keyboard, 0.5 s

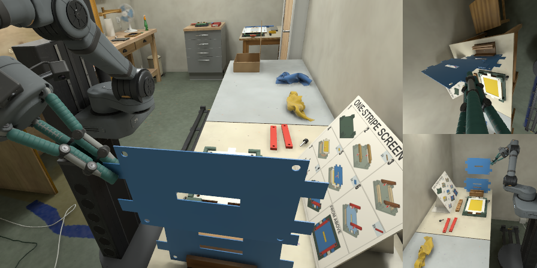R -150 227 281, 70 71 -9, -69 64 -32, 5. Base. Camera 572, -4 52 85, 100 7 0

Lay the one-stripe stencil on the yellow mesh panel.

> x5 B 0 31 0.0
